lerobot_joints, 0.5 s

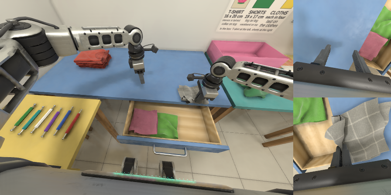R joints 74 52 -87 101 77 -81 -39, 448 -236 809, 3 2 -100, 100 -2 3, 4. L joints 91 21 -99 74 97 -75 -29, 530 67 871, 2 -14 -99, -99 -17 0, 60. Torso joints 360. Base. Head 5 52. Camera 115 6 1226, 61 5 -79, 9 -100 0
{"right_j1.pos": 73.5, "right_j2.pos": 51.9, "right_j3.pos": -86.6, "right_j4.pos": 101.1, "right_j5.pos": 77.3, "right_j6.pos": -80.7, "right_j7.pos": -39.1, "right_grip.pos": 3, "left_j1.pos": 91.1, "left_j2.pos": 20.9, "left_j3.pos": -98.9, "left_j4.pos": 73.6, "left_j5.pos": 97.4, "left_j6.pos": -75.0, "left_j7.pos": -28.7, "left_grip.pos": 54, "t1.pos": 360.2, "forward.pos": 0.0, "left.pos": 0.0, "turn_left.pos": 0.0, "pan.pos": 5.0, "tilt.pos": 52.0}

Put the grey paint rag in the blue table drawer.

{"right_j1.pos": 68.0, "right_j2.pos": 61.3, "right_j3.pos": -88.4, "right_j4.pos": 121.7, "right_j5.pos": 70.4, "right_j6.pos": -78.9, "right_j7.pos": -27.9, "right_grip.pos": 3, "left_j1.pos": 91.1, "left_j2.pos": 20.9, "left_j3.pos": -98.9, "left_j4.pos": 73.6, "left_j5.pos": 97.4, "left_j6.pos": -75.0, "left_j7.pos": -28.7, "left_grip.pos": 54, "t1.pos": 360.1, "forward.pos": -0.1, "left.pos": 0.1, "turn_left.pos": 0.0, "pan.pos": 5.0, "tilt.pos": 52.0}
